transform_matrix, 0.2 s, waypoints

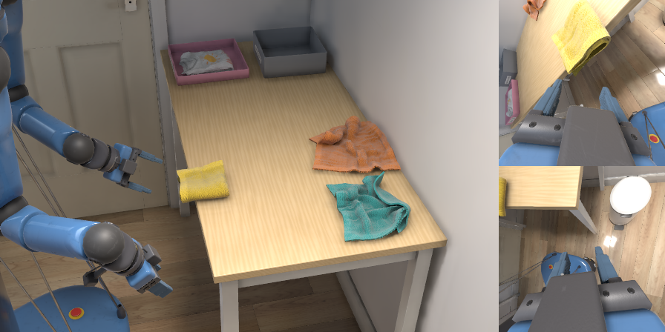R 348 -334 80, 41 32 -85, 30 -93 -21, 50. L 365 88 42, 74 21 -64, -46 -53 -71, 74. Base. Camera 340 -1313 1093, 16 79 -60, 98 -21 0
right matrix: 0.863 0.300 0.406 0.348 0.172 -0.931 0.322 -0.334 0.475 -0.208 -0.855 0.080; gripper: 0.050
left matrix: 0.483 -0.463 0.743 0.365 -0.823 -0.529 0.205 0.088 0.298 -0.711 -0.637 0.042; gripper: 0.074
base: 0.000 0.000 0.000

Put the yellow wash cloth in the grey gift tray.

left matrix: 0.396 -0.458 0.796 0.368 -0.880 -0.438 0.186 0.088 0.263 -0.774 -0.576 0.036
